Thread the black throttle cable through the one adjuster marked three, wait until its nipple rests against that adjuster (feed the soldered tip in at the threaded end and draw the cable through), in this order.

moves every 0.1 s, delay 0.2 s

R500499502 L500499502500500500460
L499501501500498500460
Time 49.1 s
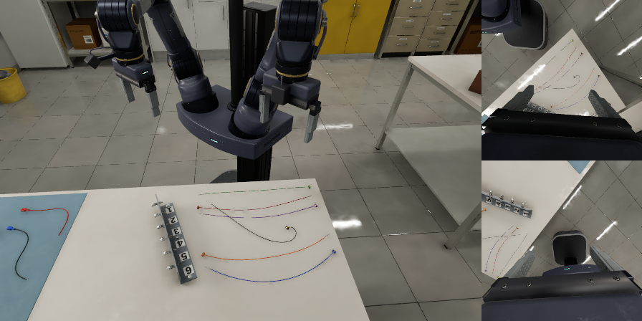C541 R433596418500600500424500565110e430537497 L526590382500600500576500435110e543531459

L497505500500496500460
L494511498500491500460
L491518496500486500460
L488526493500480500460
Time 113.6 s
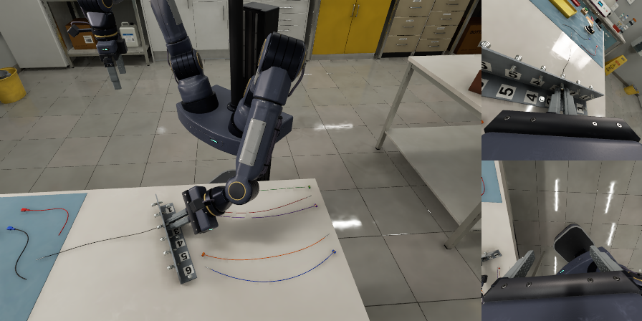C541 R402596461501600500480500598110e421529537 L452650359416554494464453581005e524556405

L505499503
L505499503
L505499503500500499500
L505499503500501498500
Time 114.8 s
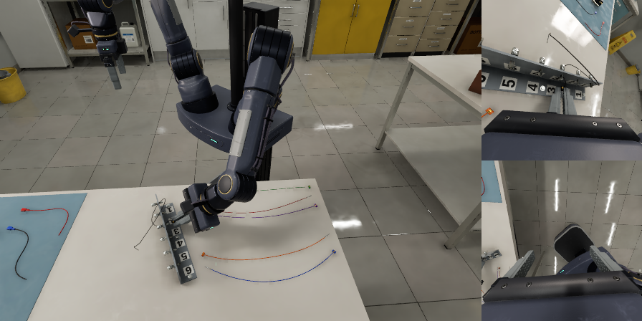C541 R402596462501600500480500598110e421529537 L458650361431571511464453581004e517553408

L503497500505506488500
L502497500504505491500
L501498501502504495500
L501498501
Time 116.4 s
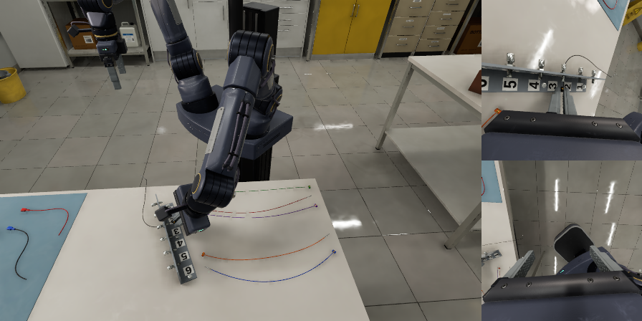C541 R402596461501600500480500598110e421529537 L458649362451583526464453581005e506555407

L501499501
L502498502500500501500
L504498502
L506498503
L506498503
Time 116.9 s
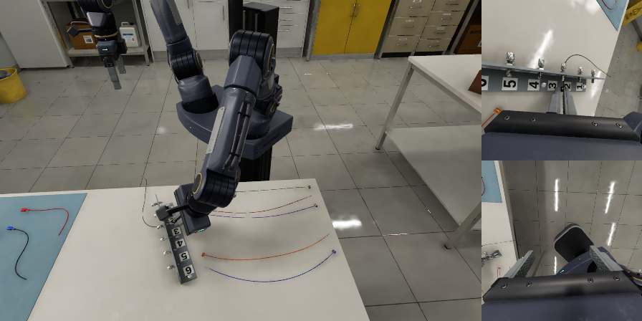C541 R402596461501600500480500598110e421529537 L459649362451583526464453581005e507555407

L500499501500500500500
L499501501
hold
hold
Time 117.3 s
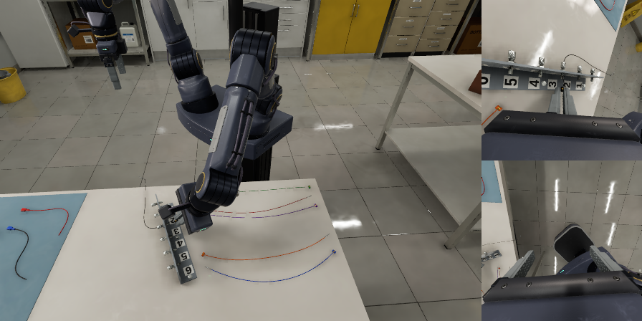C541 R402596461501600500480500598110e421529537 L459649362450583526464453581005e508554408

hold
hold
hold
hold
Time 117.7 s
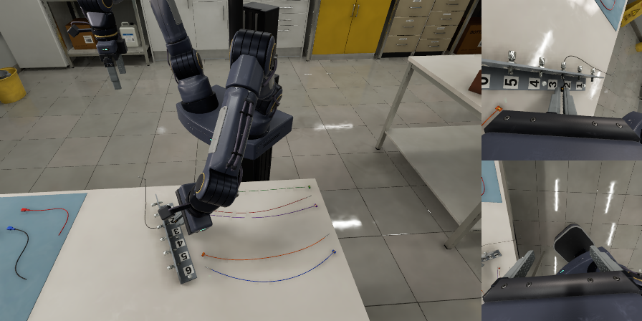C541 R402596461501600500480500598110e421529537 L459649362450583526464453581005e508554407

hold
L501500502
hold
hold
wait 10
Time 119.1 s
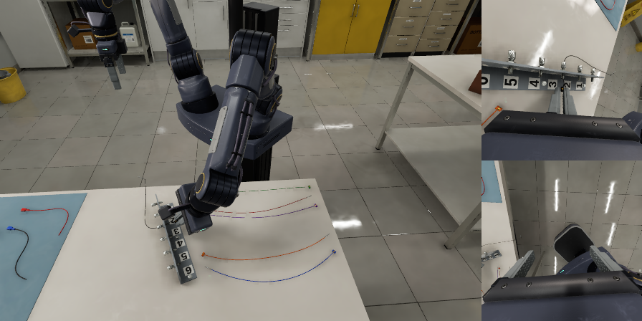C541 R402596461501600500480500598110e421529537 L459649362450583526464453581005e508554407

hold
hold
hold
hold
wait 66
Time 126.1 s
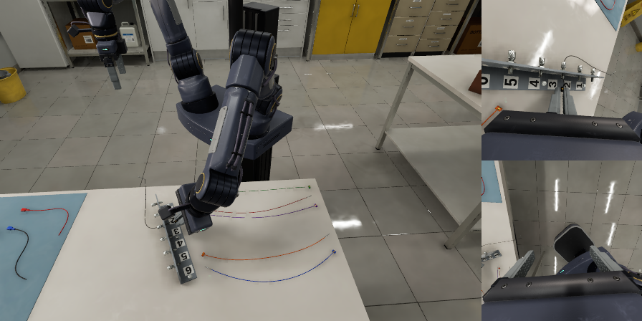C541 R402596461501600500480500598110e421529537 L459649362450583526464453581005e508554407

hold
hold
hold
hold
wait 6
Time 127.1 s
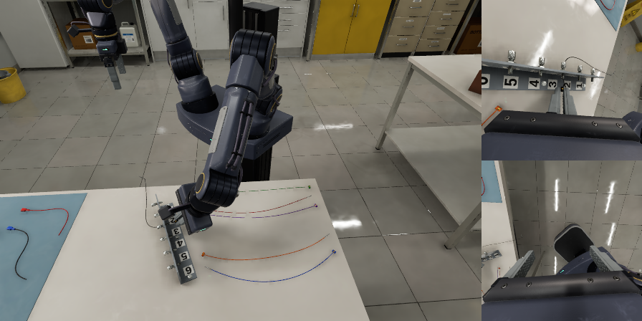C541 R402596461501600500480500598110e421529537 L459649362450583526464453581005e508554407

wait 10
L501500502500500498500
L502500501499500494500
L502499501499501490500
L502498502498501486500
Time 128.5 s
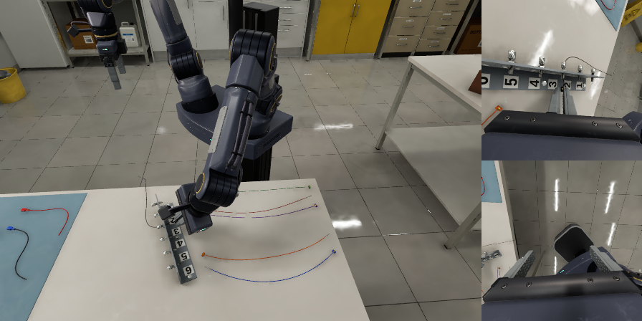C541 R402596461501600500480500598110e421529537 L459649362450583526464453581005e507554408

L503498502498501484500
L503497502498501483500
L503497501498501483500
L503497501498501483500
